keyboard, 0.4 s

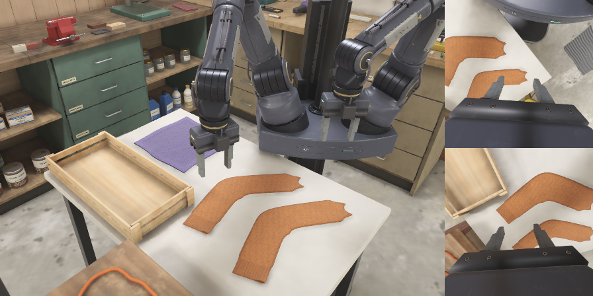R -16 556 724, 0 100 0, 88 0 48, 63. L 313 524 823, 1 100 0, 100 -1 2, 62. Base. Camera 1528, 0 57 82, 100 0 0

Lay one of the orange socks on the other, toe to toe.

R> a24 f37 s21 q15 x13 L> a36 f51 w20 q2 x13
